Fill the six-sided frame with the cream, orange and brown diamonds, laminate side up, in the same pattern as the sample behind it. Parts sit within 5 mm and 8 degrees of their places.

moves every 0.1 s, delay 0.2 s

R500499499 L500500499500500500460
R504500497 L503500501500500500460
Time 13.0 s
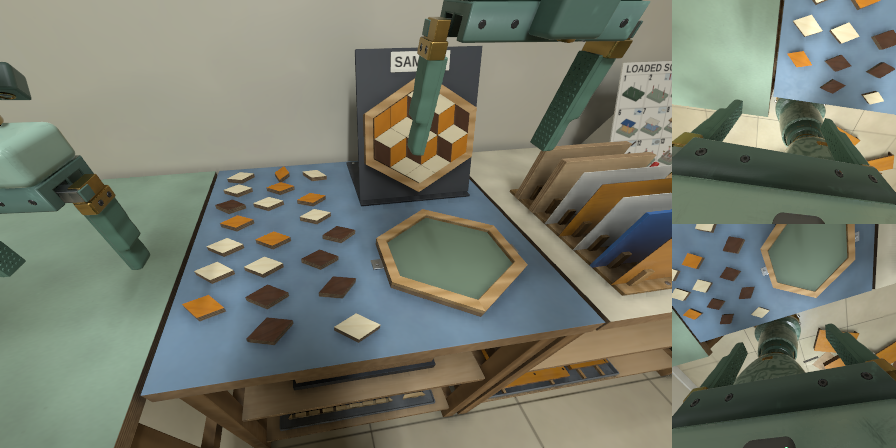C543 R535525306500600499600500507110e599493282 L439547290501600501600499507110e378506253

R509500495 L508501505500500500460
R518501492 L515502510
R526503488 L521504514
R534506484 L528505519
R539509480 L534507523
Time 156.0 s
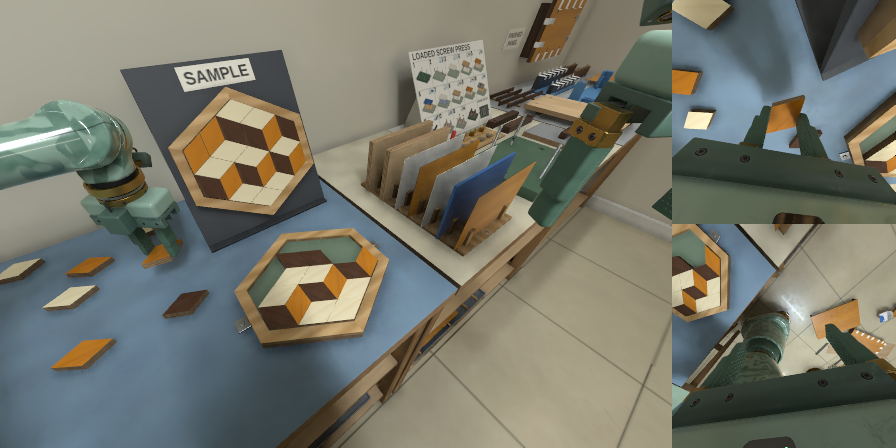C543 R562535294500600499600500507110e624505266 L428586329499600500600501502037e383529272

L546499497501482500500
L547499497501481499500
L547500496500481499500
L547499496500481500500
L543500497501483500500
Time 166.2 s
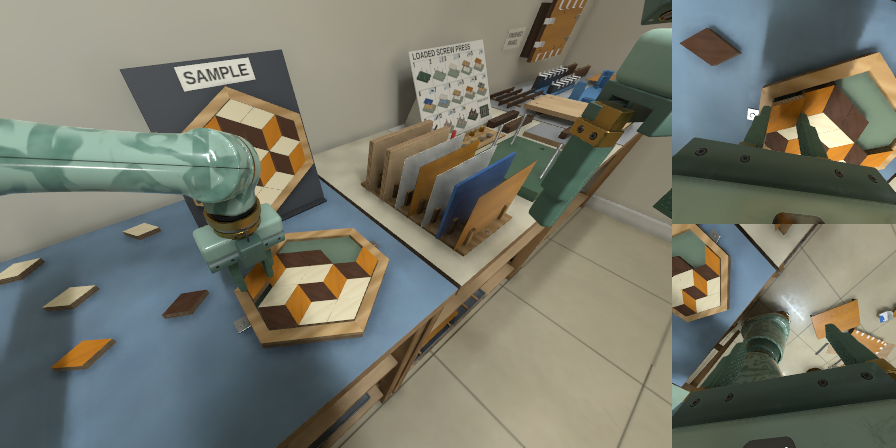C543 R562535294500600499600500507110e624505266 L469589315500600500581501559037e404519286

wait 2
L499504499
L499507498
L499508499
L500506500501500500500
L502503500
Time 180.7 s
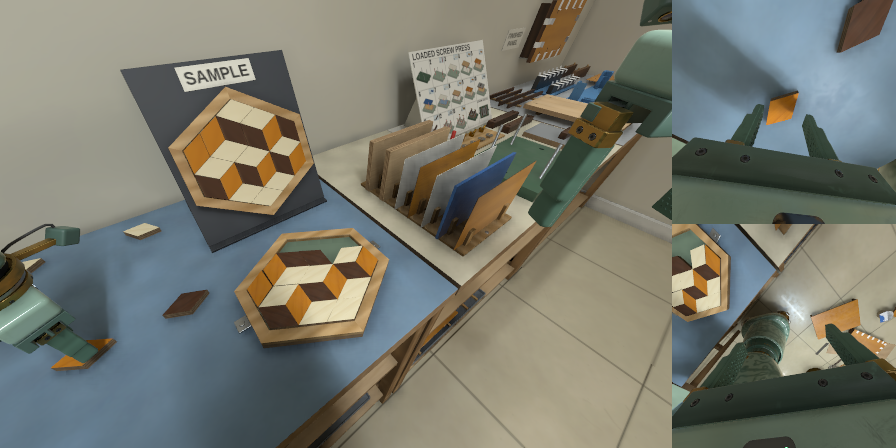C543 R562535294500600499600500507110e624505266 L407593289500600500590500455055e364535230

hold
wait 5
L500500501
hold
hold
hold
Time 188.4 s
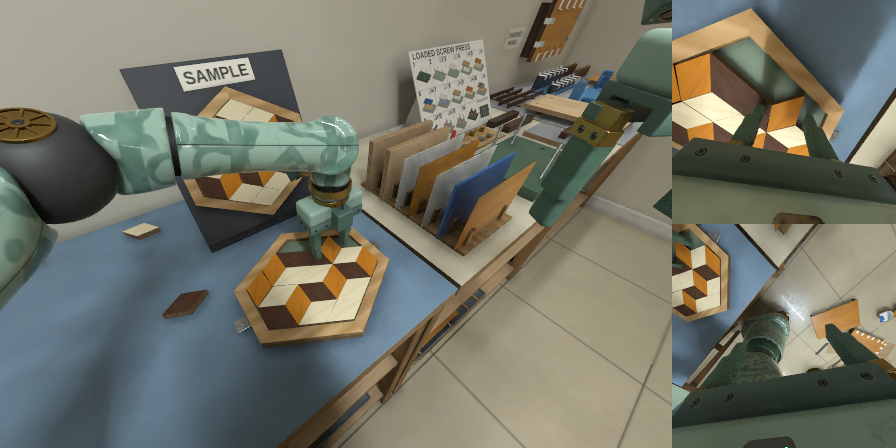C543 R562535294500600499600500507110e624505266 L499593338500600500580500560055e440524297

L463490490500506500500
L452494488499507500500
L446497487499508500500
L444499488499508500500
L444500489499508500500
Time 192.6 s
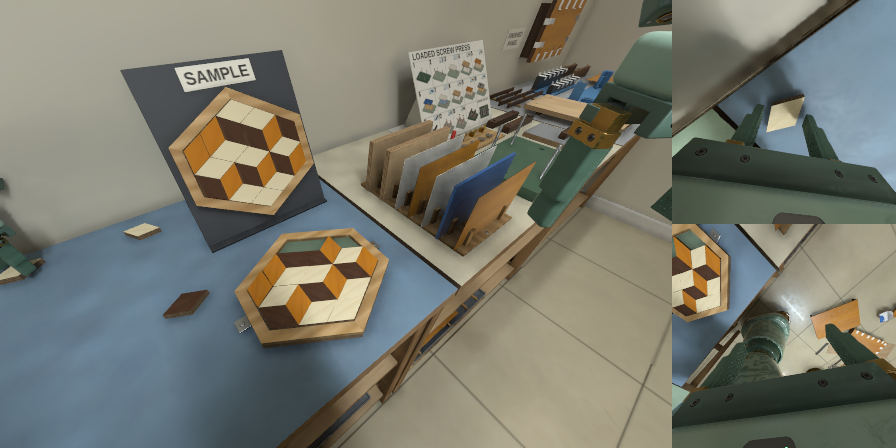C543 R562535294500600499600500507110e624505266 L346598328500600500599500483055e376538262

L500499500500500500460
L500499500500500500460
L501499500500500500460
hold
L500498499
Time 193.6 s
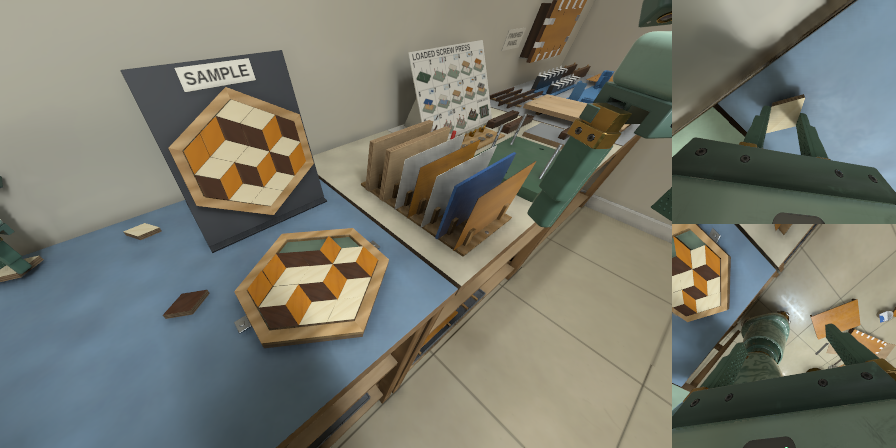C543 R562535294500600499600500507110e624505266 L347596328500600500599500483037e375537261

L546486496500502500500
L552493496500503499500
L555498497499503499500
L555500498499503499500e501495501
L555500499e503494505
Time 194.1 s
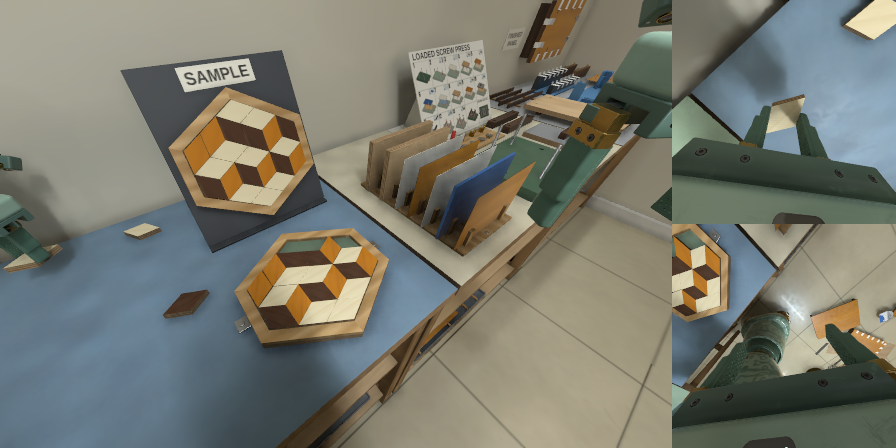C543 R562535294500600499600500507110e624505266 L370587327499600501598501479037e371533254

L555500500500502499500e505495509
L555500501500503499500
L555500502500503499500
L555500503500503499500
L554500504500503500500
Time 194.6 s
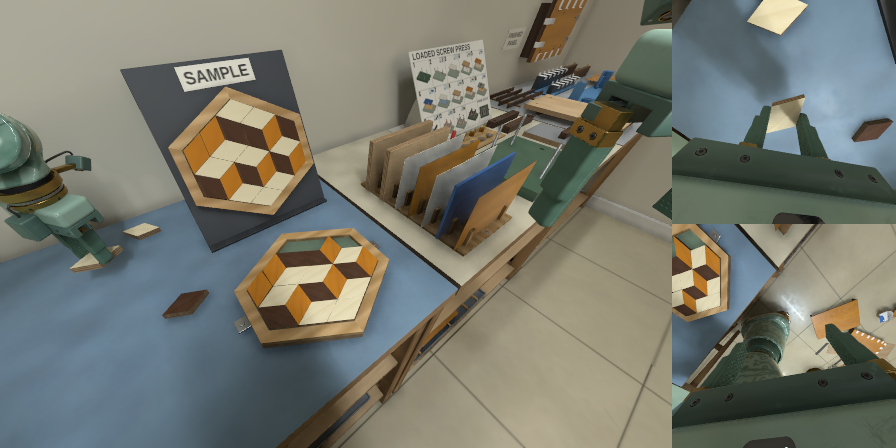C543 R562535294500600499600500507110e624505266 L400586327500600500597500475037e375530260

L554499505500502500500
L553499506500502499500
L553499506500503499500
L553500507500503500500
L553500508501503500500
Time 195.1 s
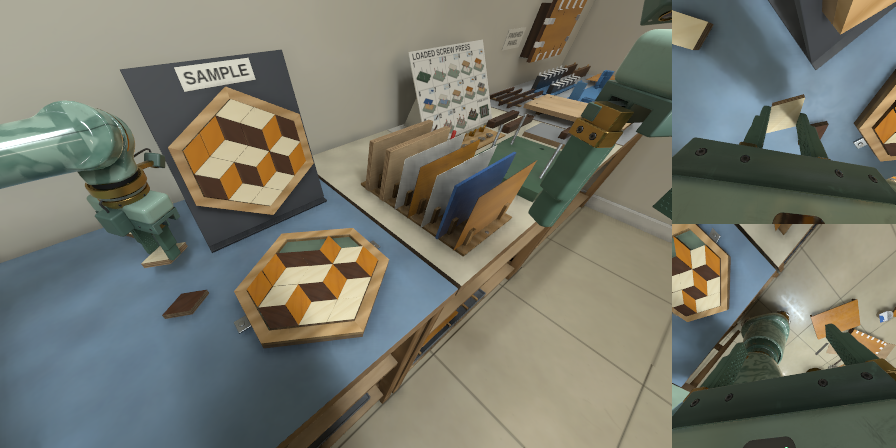C543 R562535294500600499600500507110e624505266 L430586329500600500595500470037e386527274

L553499509
L552499510500502499500
L552499511500503499500
L552499512501503500500
L552500513501503500500
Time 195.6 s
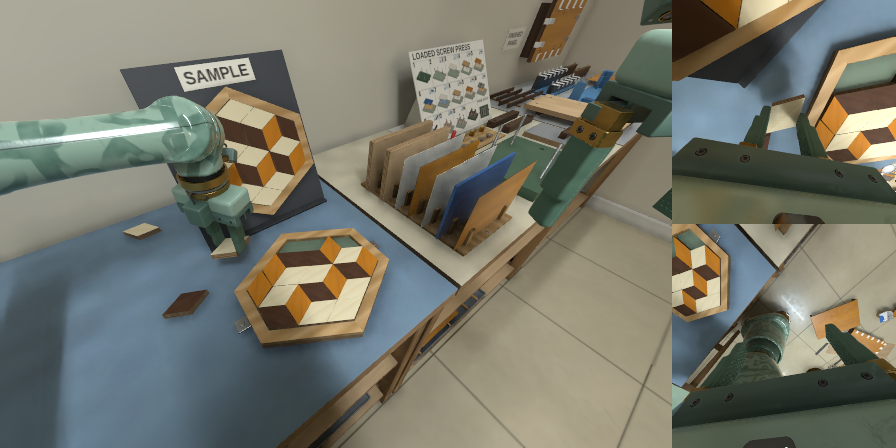C543 R562535294500600499600500507110e624505266 L459586334500600499594500466037e406526289

L551501513501503500500
L544502512
L535503510501502499500
L524504507
L515505505
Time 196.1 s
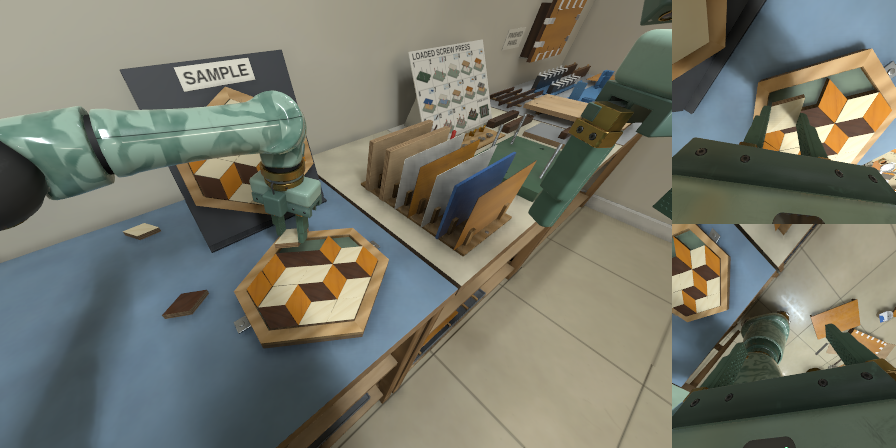C543 R562535294500600499600500507110e623505266 L485587341499600500592500461037e430527297

L507504503
L502502501
L500501500
hold
hold
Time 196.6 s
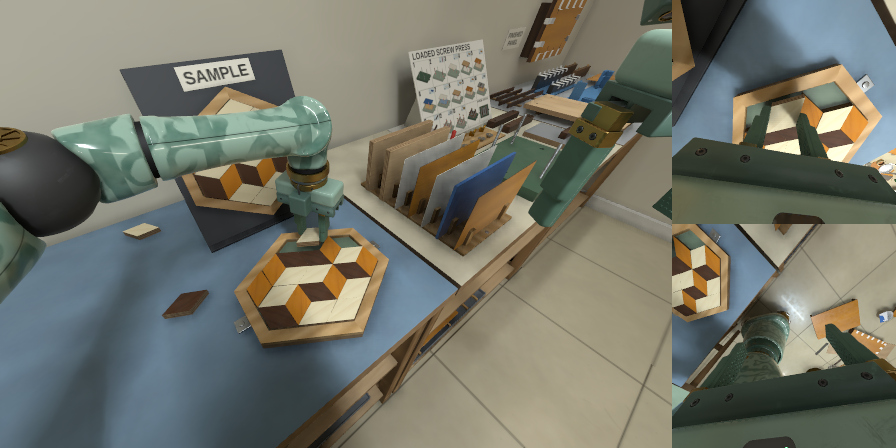C543 R562535294500600499600500507110e624505266 L491589343500600500592500460037e434529298

hold
hold
L499502499
L499505498500501500500
L499507498
L500506499
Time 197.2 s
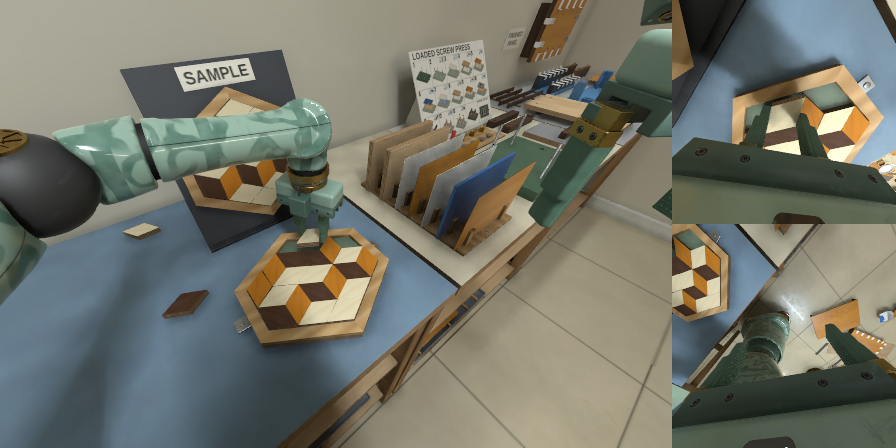C543 R562535294500600499600500507110e624505266 L491591343500600500592500460037e434530298

L501503498
L502501497
L501502498
L501504499e502499500
L501504499
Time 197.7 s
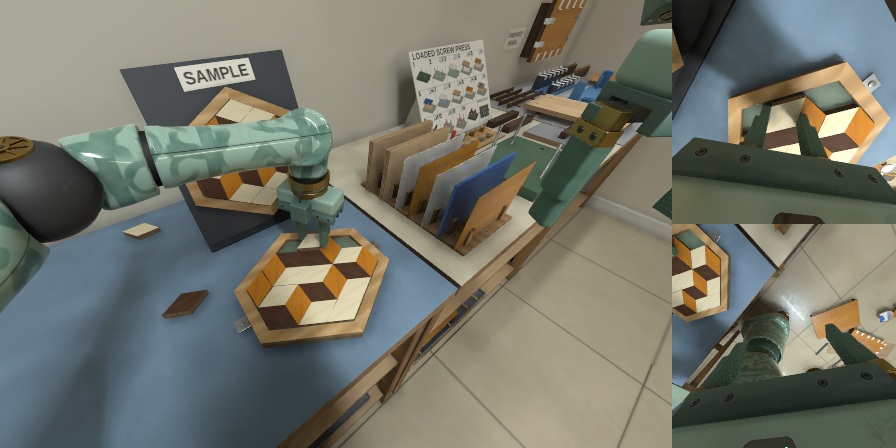C543 R562535294500600499600500507110e624505266 L491593342500600500591500459037e434531298

L501501498
L500500499
hold
hold
L500500499500500500518
hold
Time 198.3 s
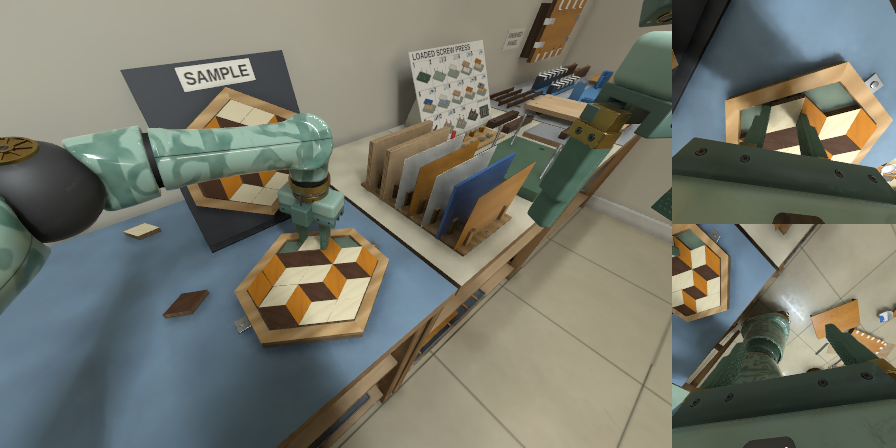C543 R562535294500600499600500507110e624505266 L492594342500600500591500459037e434531298

hold
hold
L498497498
L495492496
L488488491500502500500
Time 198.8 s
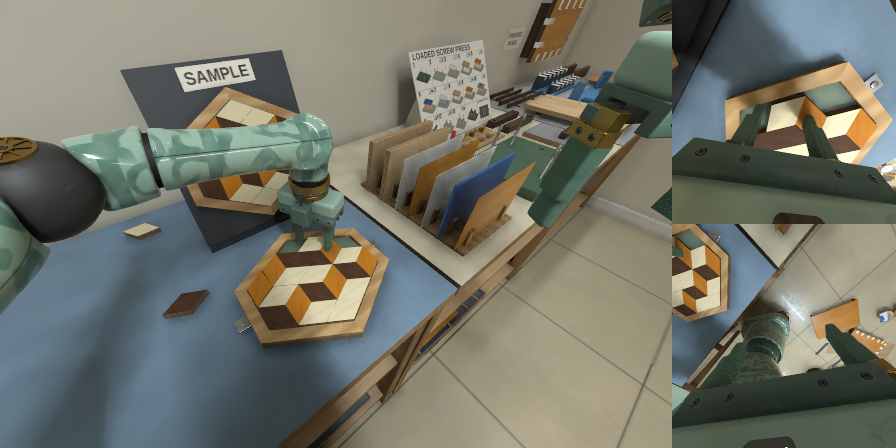C543 R562535294500600499600500507110e624505266 L491594341501600500591500459055e433531298

L478488484500503500500
L468490479500503500500
L459493475499504500500
L453496474499506500500
L450498476499506501500
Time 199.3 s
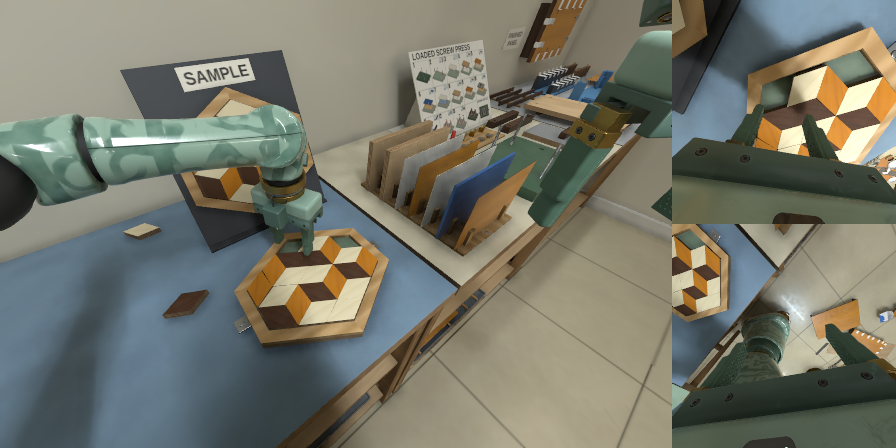C543 R562535294500600499600500507110e624505266 L478589333501600501589500455055e416526294

L448499479499506501500
L447500484499506500500
L446500490499507500500
L445500495499507500500
L445500502499507501500
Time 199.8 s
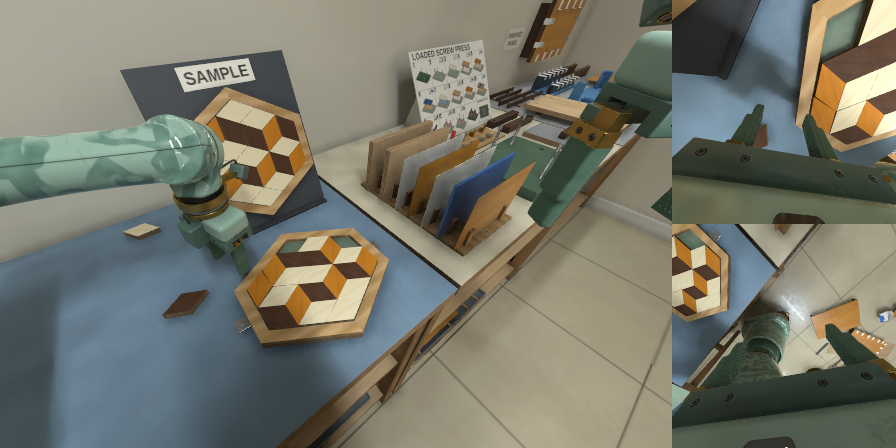C543 R562535294500600499600500507110e624505266 L450589323501600501583500444055e392528280

L446500509500507501500
L447500515500507501500
L450500520499506500500
L453500526500506500500
L456500531500506501500
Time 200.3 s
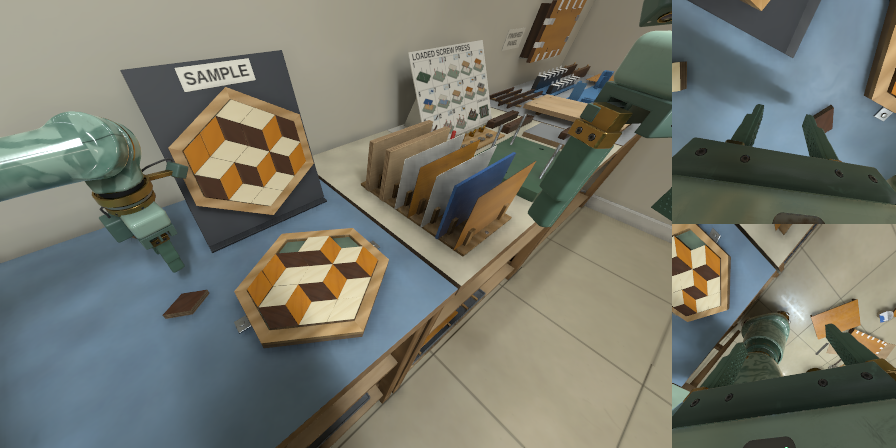C543 R562535294500600499600500507110e624505266 L421589329501600500575499434055e381532269

L458500535500506501500
L461501538500506501500
L466503537501505501500
L473506533501504501500
L481507525501503501500
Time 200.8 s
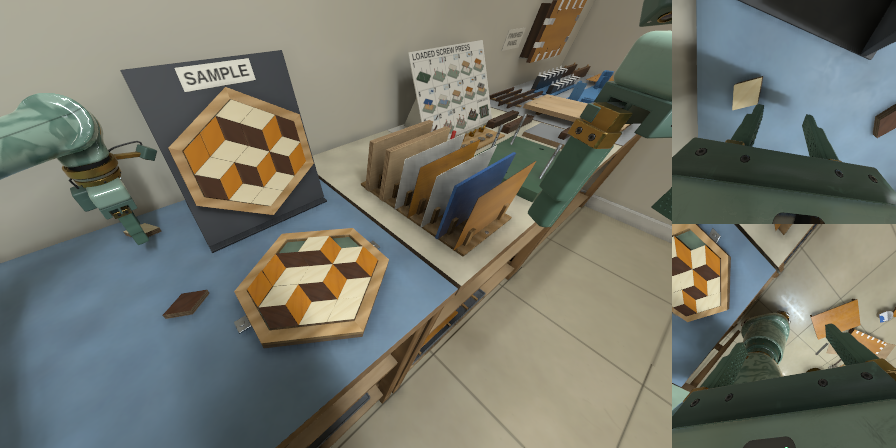C543 R562535294500600499600500507110e624505266 L398590348501600499567499426055e388535277

L489507516
L495506509
L498504505
hold
hold
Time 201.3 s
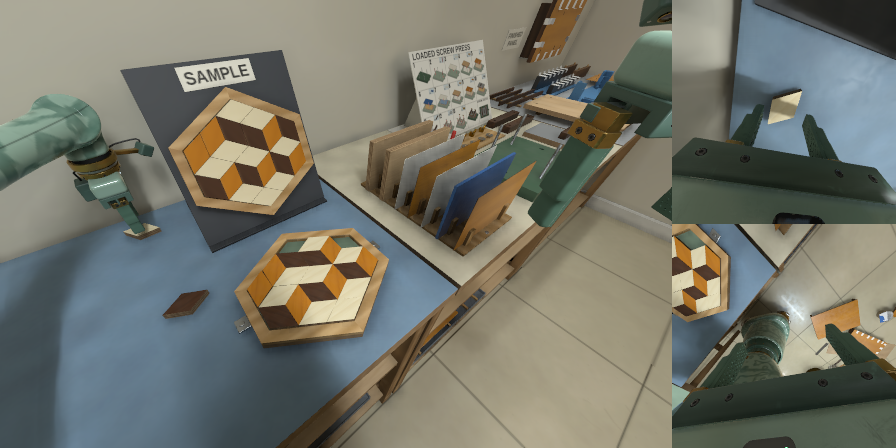C543 R562535294500600499600500507110e624505266 L392593356500600500565500424055e397538284

hold
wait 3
L500505498
L500511498
L500511498
L501508499
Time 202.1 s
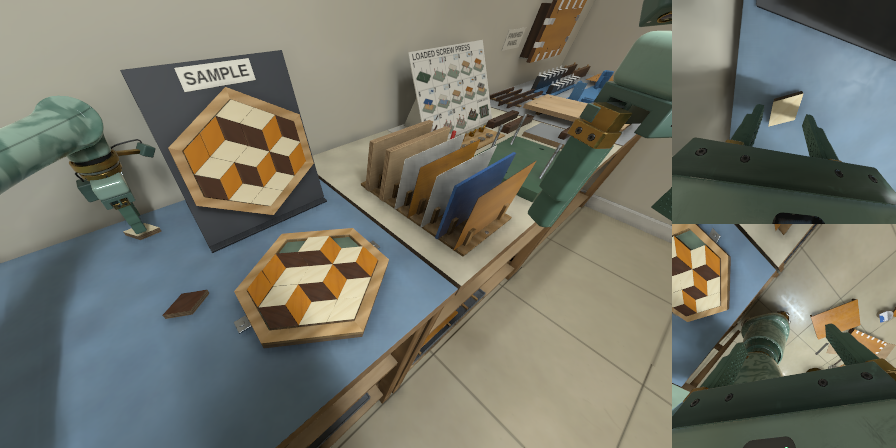C543 R562535294500600499600500507110e624505266 L392595356500600500565500424055e396539284

L500504499
L500501500
hold
hold
L500499499500500500460
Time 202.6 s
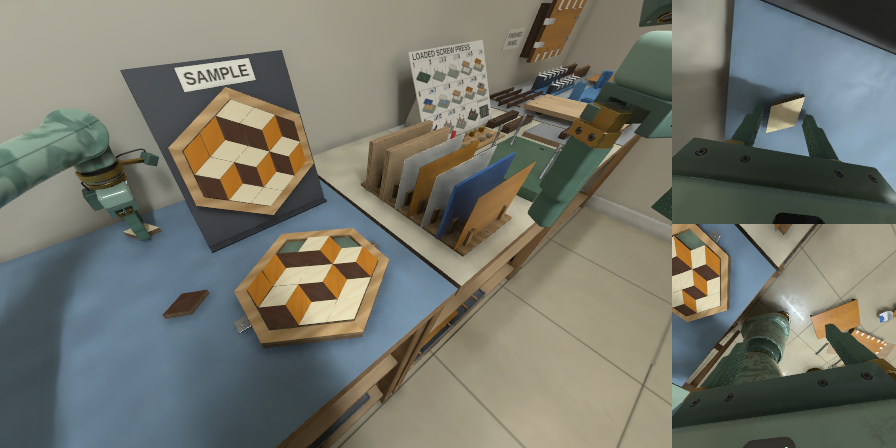C543 R562535294500600499600500507110e624505266 L392598356500600500565500424055e396541284

L500499499500500500460
L500499499500500500460
L500500499500500500490
L500499499500500500490
L501493498500500500490
L503486496
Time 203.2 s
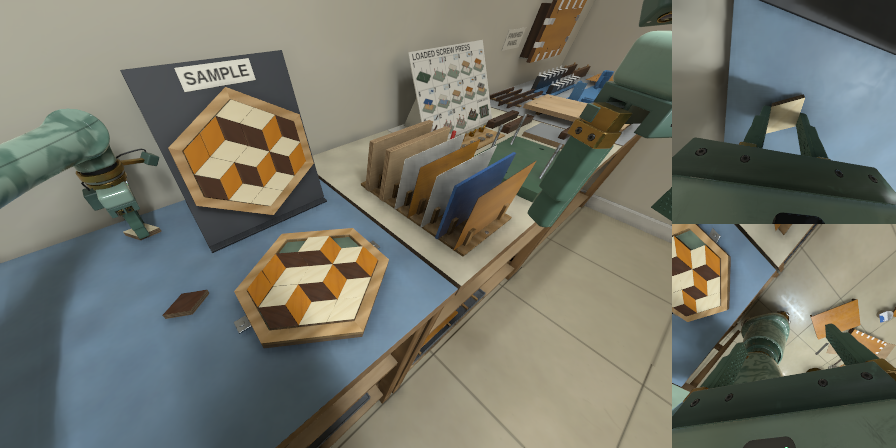C543 R562535294500600499600500507110e624505266 L392598356500600500565500424037e396541284

L509480490500498500500
L516477482500497500500e480485484
L525479473500496500500e476484479
L534485466500494499500e477487477
L540492465499493499500
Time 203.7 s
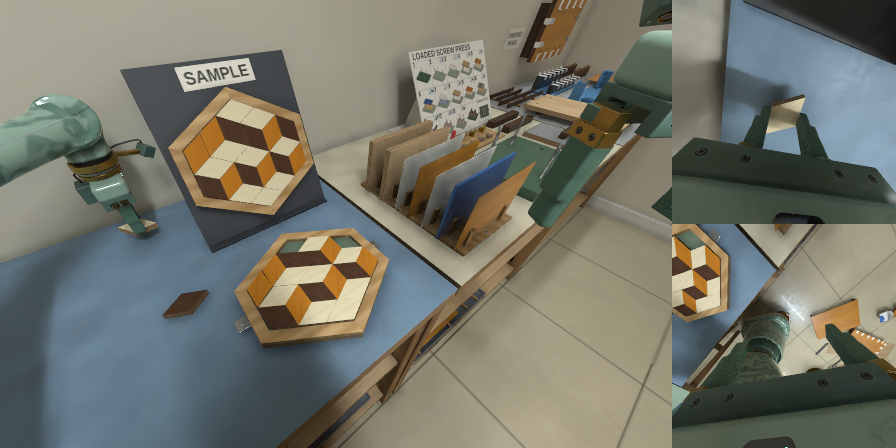C543 R562535294500600499600500507110e624505266 L397589350499600501568501426037e388534276

L543497467499493499500
L547500471499493499500
L549500475499493499500
L551499481500493499500
L553499487500492500500
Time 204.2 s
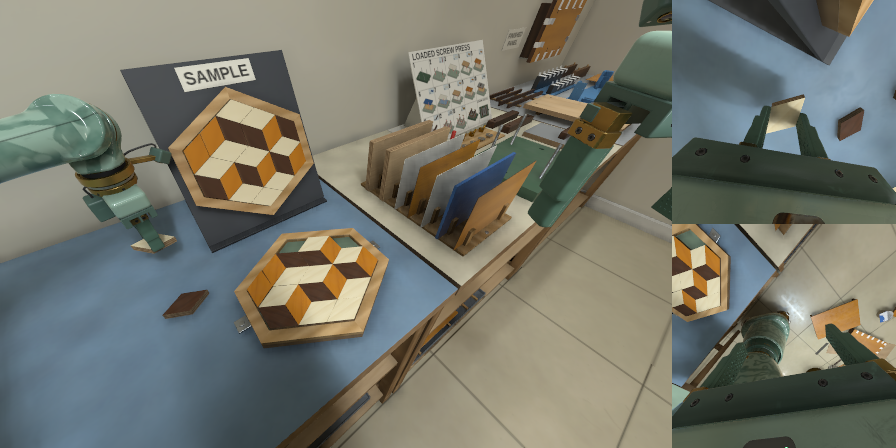C543 R562535294500600499600500507110e624505266 L420587333500600500576501435037e383531271

L554500494500492500500
L554500500500492499500
L553500505500493499500
L553499510500493500500
L552499516501493500500
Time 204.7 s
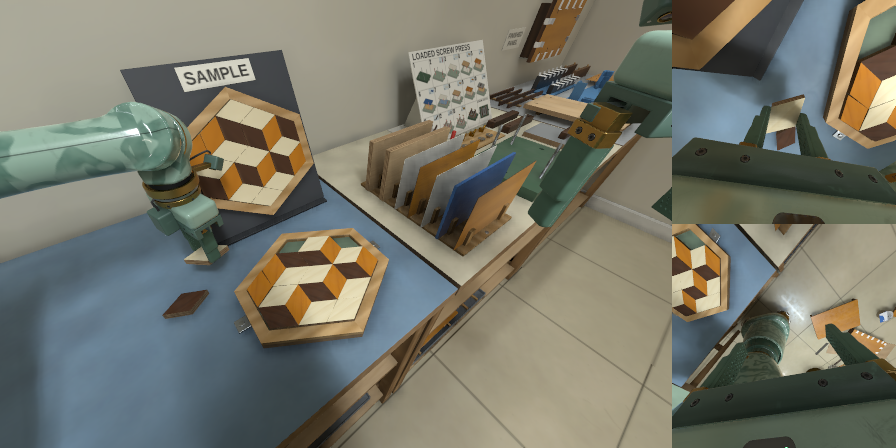C543 R562535294500600499600500507110e624505266 L449587329500600500585500447037e396527283

L549501519501494499500
L541503519501495499500
L533504517501496500500
L523504513501497500500
L514504509
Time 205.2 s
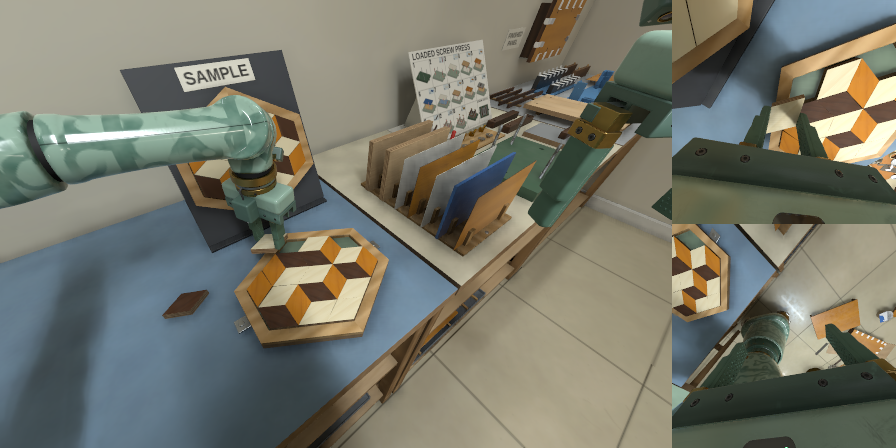C543 R562535294500600499600500507110e624505266 L474588338500600499591500458037e419527295

L506503504
L501502501
hold
L500500500500499500500
hold
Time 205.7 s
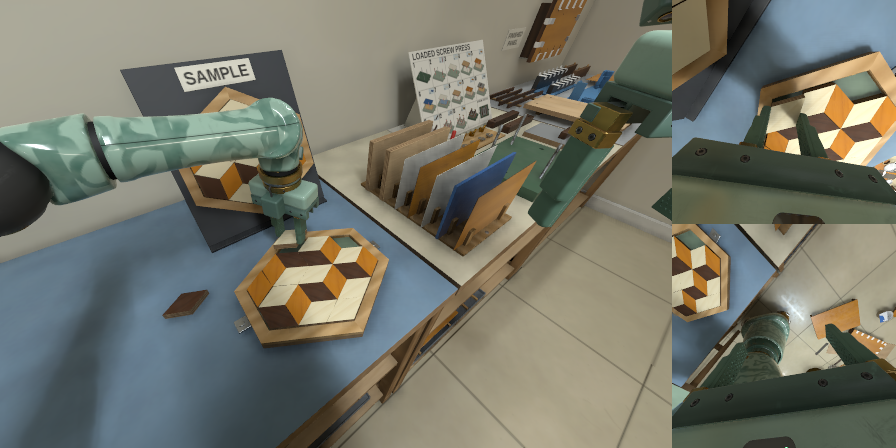C543 R562535294500600499600500507110e624505266 L480590341500600500591500459037e424528296

hold
hold
L500502499
L499505499
L499506500
L500505500
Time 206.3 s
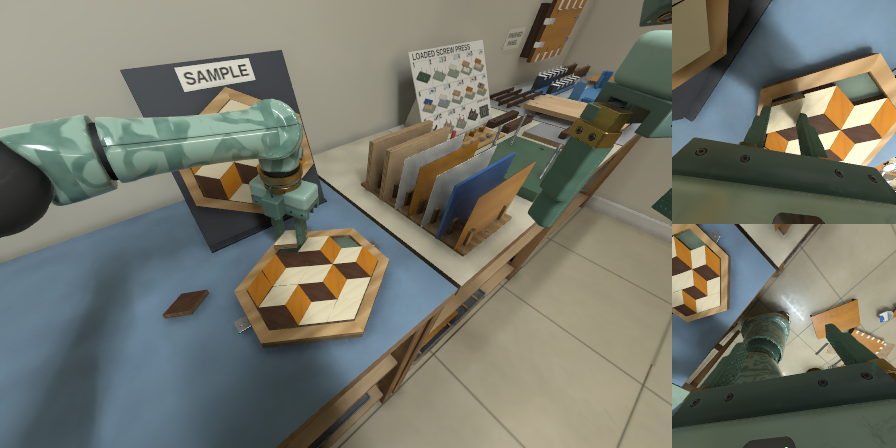C543 R562535294500600499600500507110e624505266 L480591341500600500592500460037e424529296

L501503498
L502502496
L501503497
L501505499
L500504500
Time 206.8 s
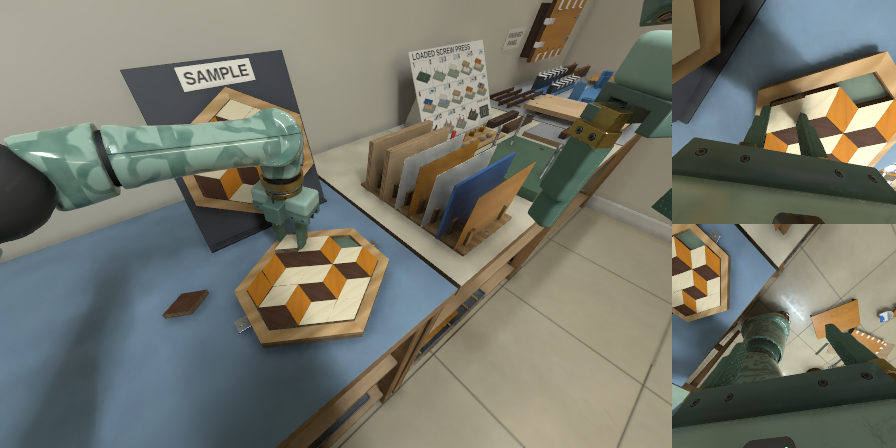C543 R562535294500600499600500507110e624505266 L480593341500600500592500460037e424530296

hold
hold
hold
hold
L500500499500500500518
hold
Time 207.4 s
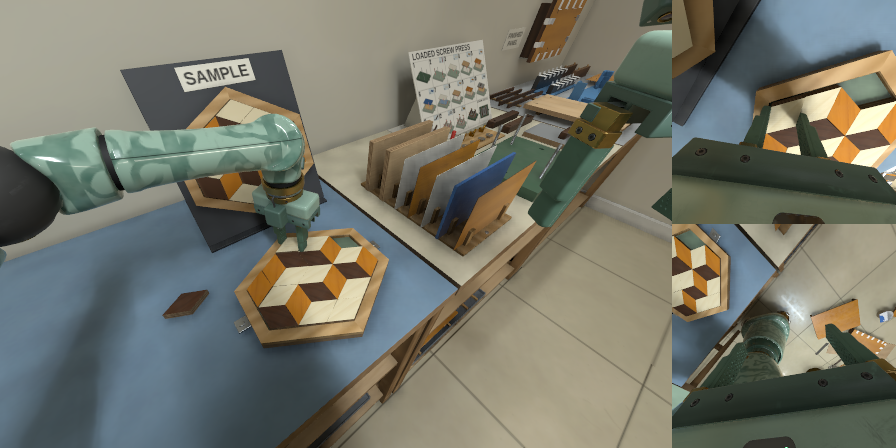C543 R562535294500600499600500507110e624505266 L481594341500600500592500460037e424531296

hold
hold
L499497498
L496492497
L489487492500499500500
L480486485
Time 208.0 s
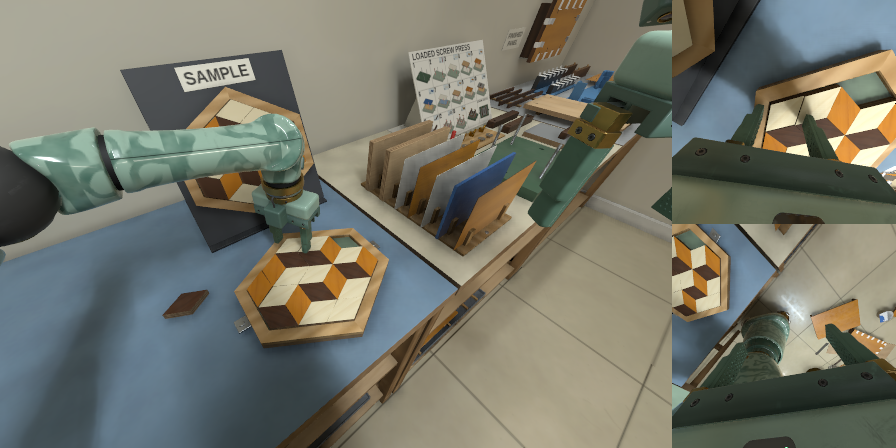C543 R562535294500600499600500507110e624505266 L480594340500600500592500460055e423530296

L470489479500499500500
L462494474500498500500
L458497470
L457499469499499500500
L457500469499498500500
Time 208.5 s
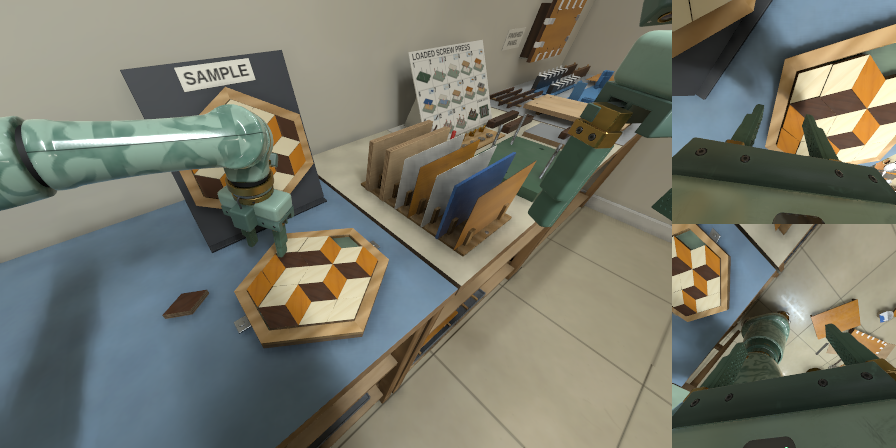C543 R562535294500600499600500507110e624505266 L465588330500600501593500463055e403526287

L457500469499498500500
L460503471499498500500
L466506475
L475508482499499501500
L484509489
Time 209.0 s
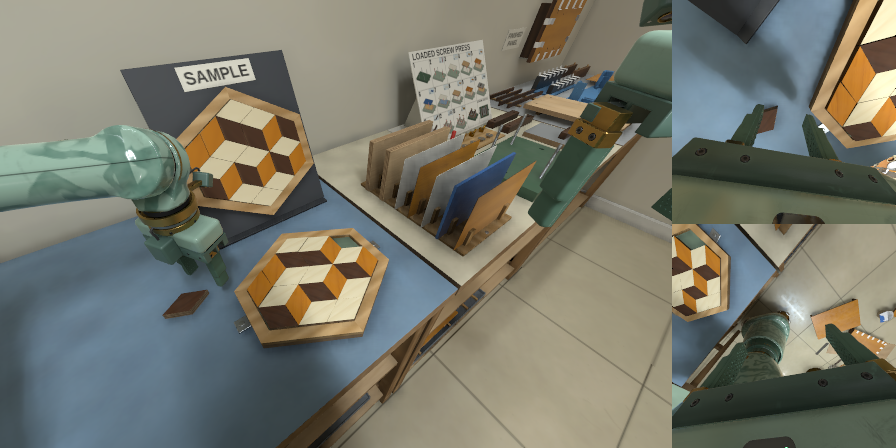C543 R562535294500600499600500507110e624505266 L443589315501600501594500466055e383527271

L492508494
L497505497
L499502499
hold
hold
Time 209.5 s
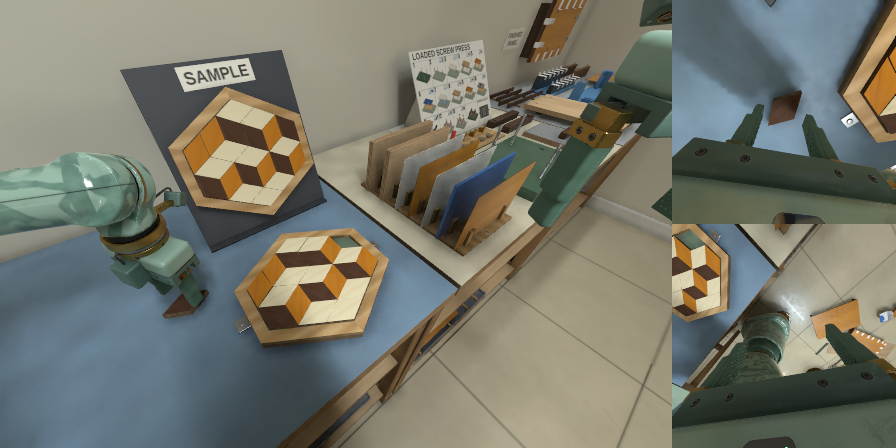C543 R562535294500600499600500507110e624505266 L437593310500600500594500466055e380529267

hold
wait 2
L501505498500499500500
L501510498
L500510498500499500500
L499508499
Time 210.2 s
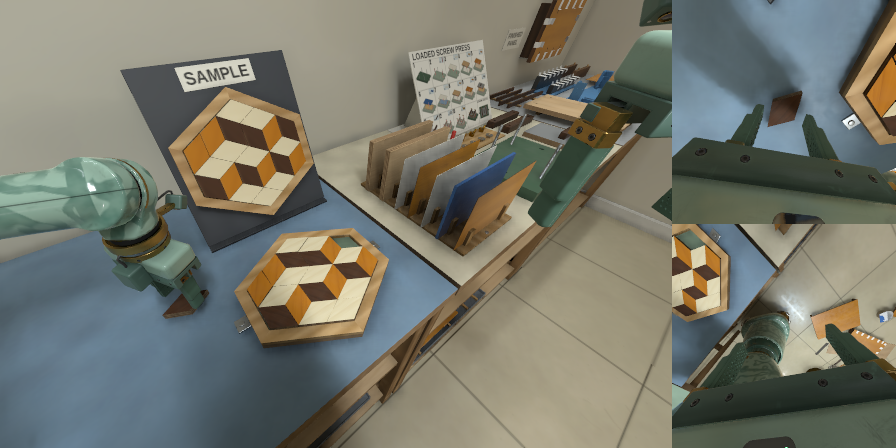C543 R562535294500600499600500507110e624505266 L437596310500600500594500467055e380530267

L500505499
hold
hold
hold
L500499500500500500460
L500499500500500500460
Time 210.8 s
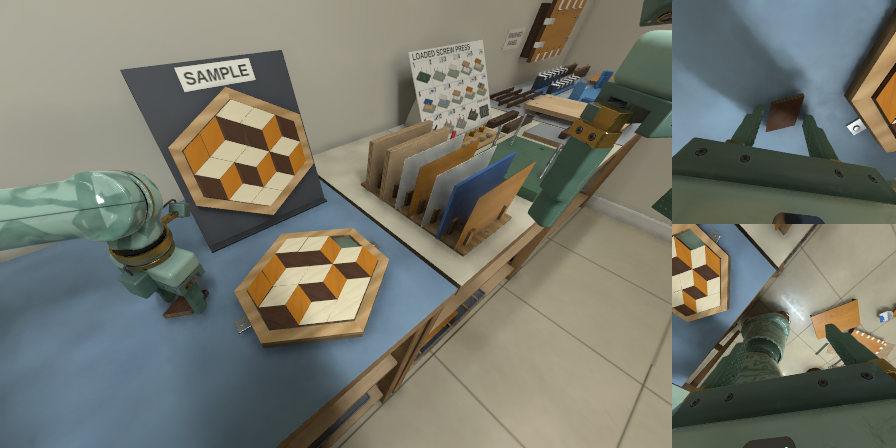C543 R562535294500600499600500507110e624505266 L437598310500600500595500468055e380532267

L500499500500500500463
hold
L500496500
L501490500
L506483502500503500500
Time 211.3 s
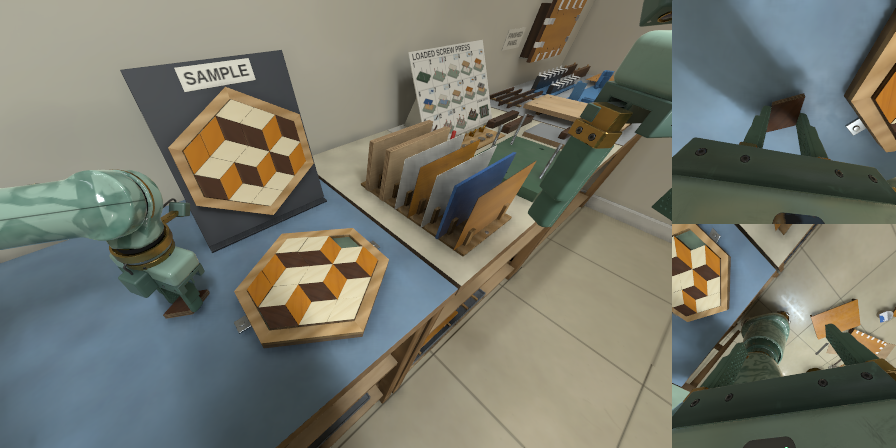C543 R562535294500600499600500507110e624505266 L437598310500600500595500468037e380531267

L513477506500506500500
L522478510500510500500
L531483515500514500500
L537490518500516500500
L539495519500517499500
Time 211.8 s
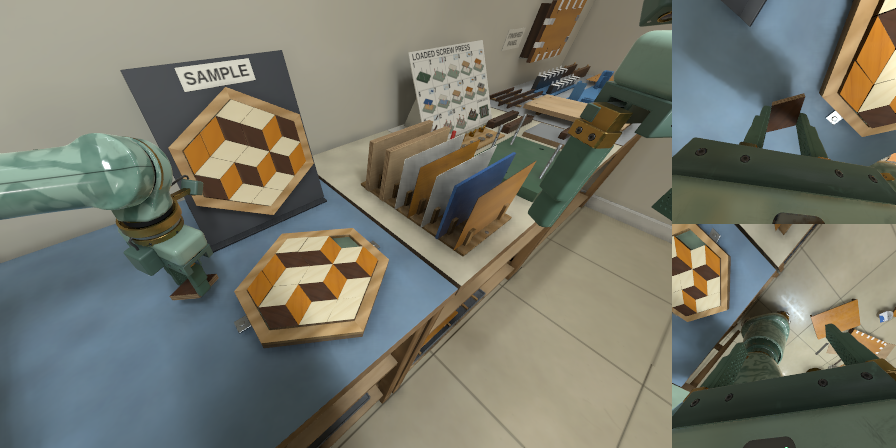C543 R562535294500600499600500507110e624505266 L446588315500600500589500454037e387526275

L538499518501518499500
L538500518501518500500
L538500518501517500500
L538500518500517499500
L538500518500518499500
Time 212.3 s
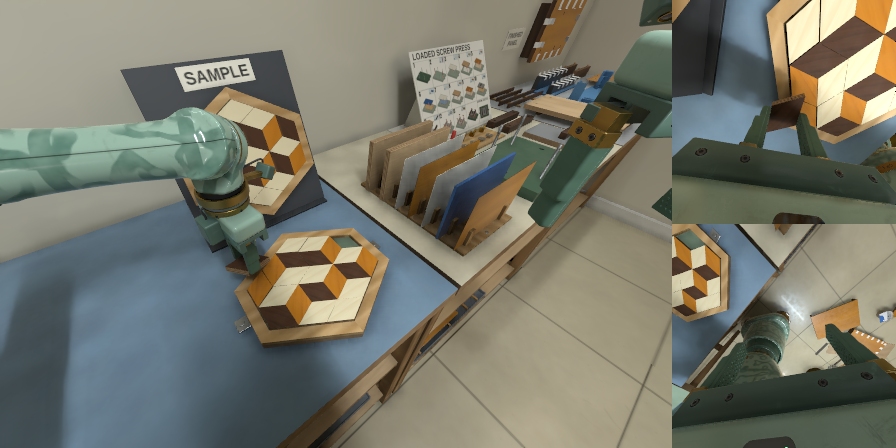C543 R562535294500600499600500507110e624505266 L467587325499600500569500428037e405527289

L538500519501518500500
L538500519501517500500
L538499518501517499500
L538500518501517499500
L538500519501517500500
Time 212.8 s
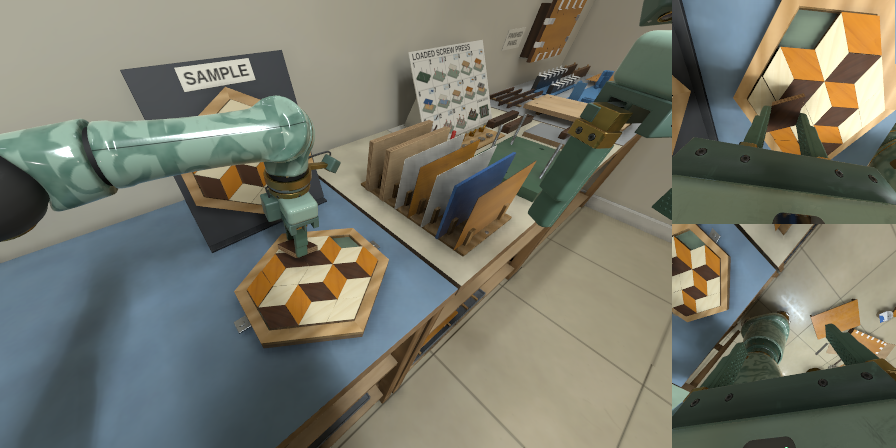C543 R562535294500600499600500507110e624505266 L488586335500600499541499409037e427530297

L535501517501516500500
L530503515501514500500
L522505512501511500500
L515506508501507500500
L508505504501504500500
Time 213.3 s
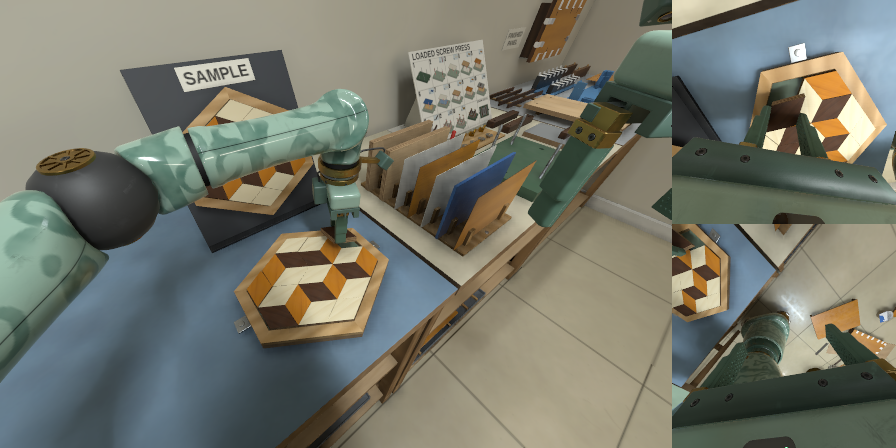C543 R562535294500600499600500507110e624505266 L506588343500600499515499401037e450535298

L503503502
hold
L500500500
L500500499
hold
hold
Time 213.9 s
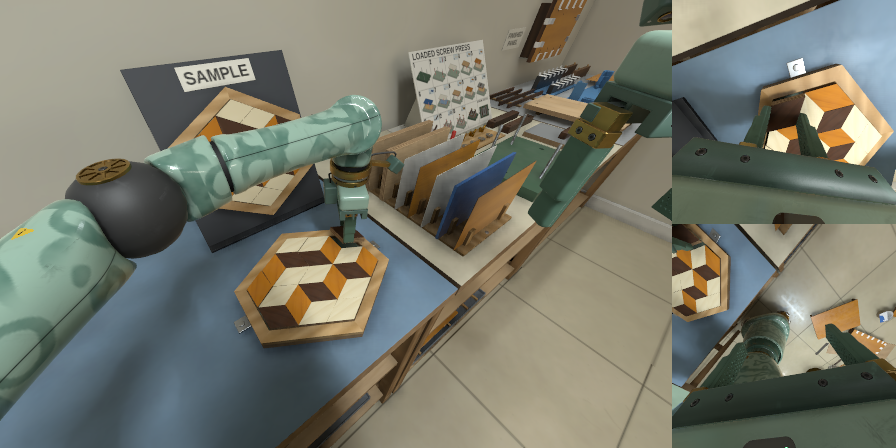C543 R562535294500600499600500507110e624505266 L508590345500600500511500401037e453536298

hold
L499503500
L498506499
L498506499
L499505499
L500503497
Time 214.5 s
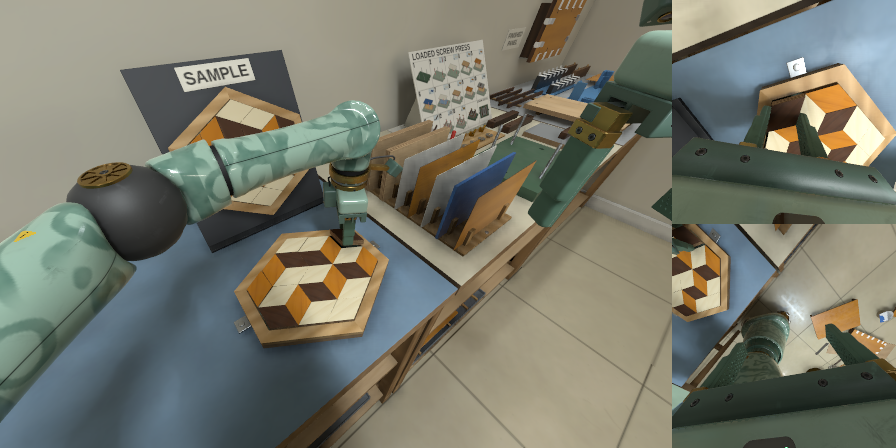C543 R562535294500600499600500507110e624505266 L508592344500600500511500401037e452538298

L499502496
L499503497
L500504499
L500503499
L500501499
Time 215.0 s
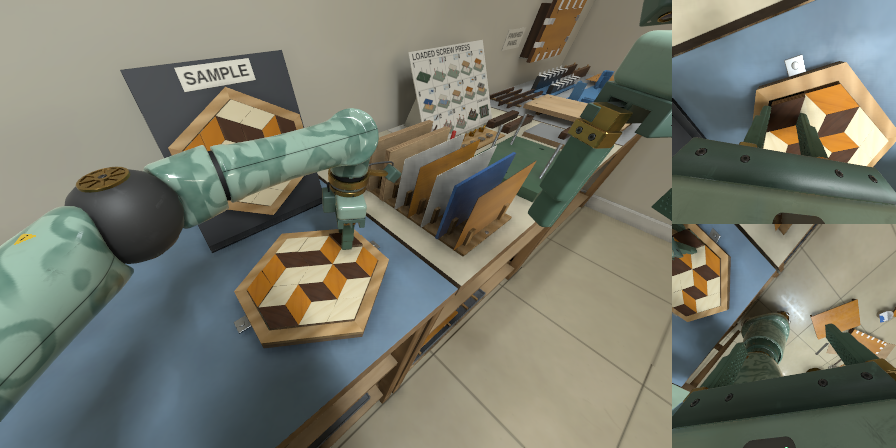C543 R562535294500600499600500507110e624505266 L508594344500600500511500401037e451539298

hold
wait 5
L500499498
hold
hold
L500499499499500500518
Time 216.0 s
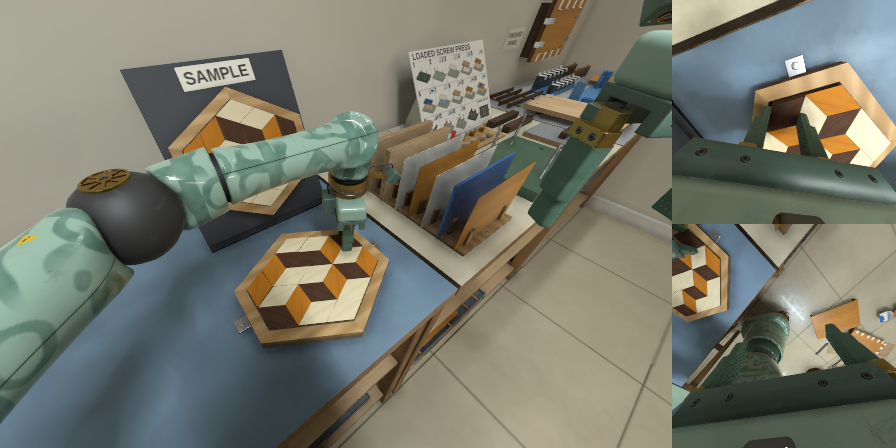C543 R562535294500600499600500507110e624505266 L508594343500600500511500401037e451539298

hold
L500500499
hold
L500498499
L500492499
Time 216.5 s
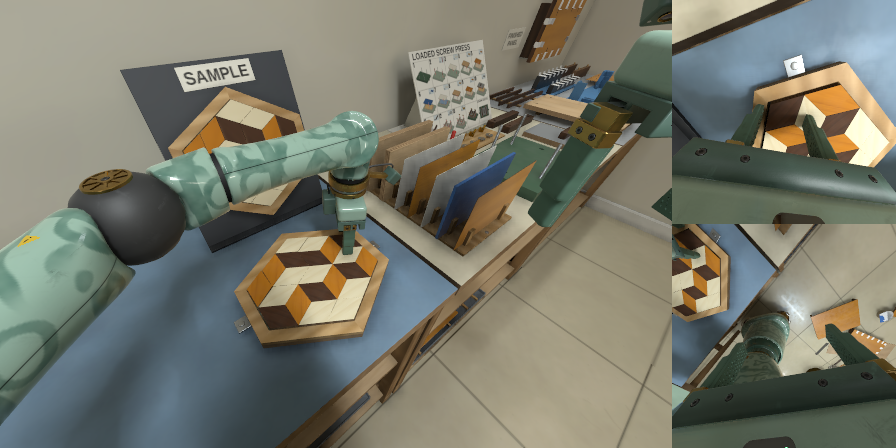C543 R562535294500600499600500507110e624505266 L508595343500600500511500401055e451539298

L499485499
L498475498500499500500
L497465496500497500500
L494457490500494500500e486470498
L489455483500491500500e478466497
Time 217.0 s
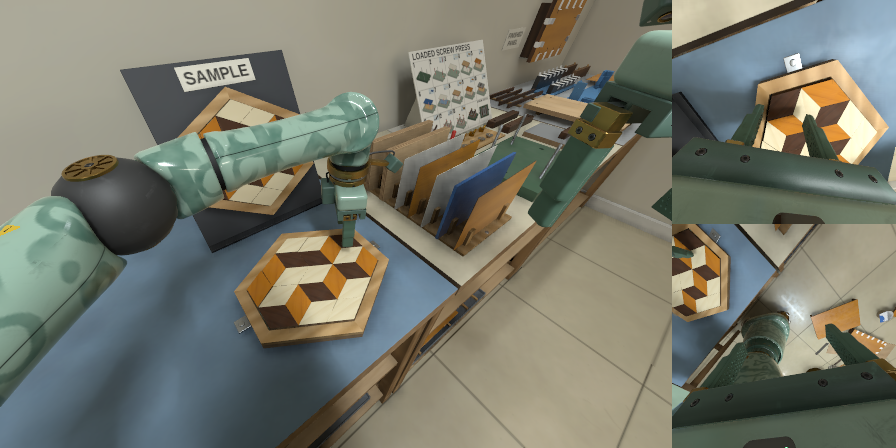C543 R562535294500600499600500507110e624505266 L507584342500600500513500401055e450533298

L483465475500487500500e469469496
L478479469500483500500
L476491466500481500500
L476497465499481500500
L479500469499484500500
